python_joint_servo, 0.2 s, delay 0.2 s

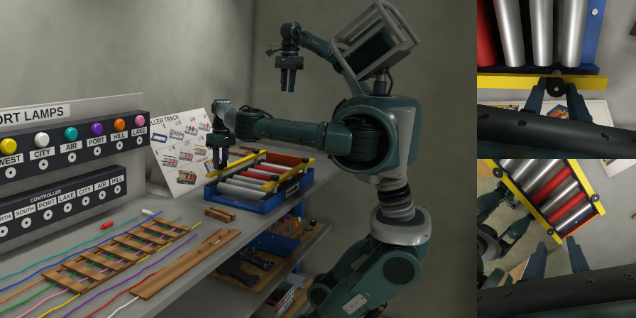R joints 141 46 -103 99 -51 109 -1, 371 -219 1207, 0 -1 -100, 83 -56 0, 32. L joints 91 1 -91 56 -89 90 -146, 549 -17 933, 0 0 -100, 35 94 0, 32. Torso joints 356. Base. Camera -40 1332 1365, 35 -90 -27, -93 -37 4
right.servo_j([2.462, 0.804, -1.796, 1.719, -0.894, 1.903, -0.014])
right.gripper.move(0.032)
left.servo_j([1.595, 0.025, -1.580, 0.981, -1.545, 1.578, -2.541])
left.gripper.move(0.032)
torso.move(0.356)
base.move(0.000, 0.000, 0.000)

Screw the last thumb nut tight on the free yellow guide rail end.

right.servo_j([2.462, 0.804, -1.796, 1.720, -0.894, 1.903, -0.013])
left.servo_j([1.613, 0.028, -1.570, 0.991, -1.536, 1.595, -2.538])
left.gripper.move(0.040)
